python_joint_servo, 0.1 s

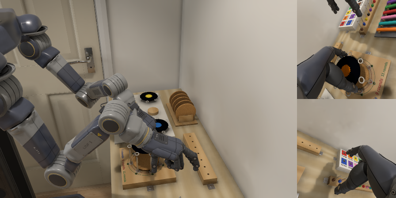R joints 12 29 8 107 2 -87 -7, 539 -336 178, 20 -6 -98, 95 -22 21, 96, tips 15 -12 123, 23 106 124, 6 107 125, -10 40 66, -21 39 59. L joints -19 44 -36 82 14 -82 19, 472 -155 117, 0 0 -100, -78 62 0, 94, tips 15 7 124, 24 -101 126, 6 -104 126, -10 -42 59, -21 -41 54. Torso joints 581. Base. Camera 402 -830 704, 12 86 -50, 99 -15 -3
right.servo_j([0.215, 0.507, 0.139, 1.873, 0.030, -1.523, -0.127])
right.gripper.move(0.096)
right.move_thumb(0.015, -0.012, 0.123)
right.move_index(0.023, 0.106, 0.124)
right.move_middle(0.006, 0.107, 0.125)
right.move_ring(-0.010, 0.040, 0.066)
right.move_little(-0.021, 0.039, 0.059)
left.servo_j([-0.335, 0.762, -0.625, 1.435, 0.248, -1.437, 0.330])
left.gripper.move(0.094)
left.move_thumb(0.015, 0.007, 0.124)
left.move_index(0.024, -0.101, 0.126)
left.move_middle(0.006, -0.104, 0.126)
left.move_ring(-0.010, -0.042, 0.059)
left.move_little(-0.021, -0.041, 0.054)
torso.move(0.581)
base.move(0.000, 0.000, 0.000)

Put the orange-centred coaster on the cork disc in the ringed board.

right.move_thumb(0.015, -0.013, 0.123)
right.move_index(0.023, 0.106, 0.125)
right.move_middle(0.006, 0.106, 0.125)
right.move_ring(-0.010, 0.040, 0.065)
left.servo_j([-0.331, 0.731, -0.632, 1.423, 0.235, -1.398, 0.324])
left.gripper.move(0.079)
left.move_thumb(0.015, 0.001, 0.125)
left.move_index(0.023, -0.100, 0.126)
left.move_middle(0.006, -0.100, 0.126)
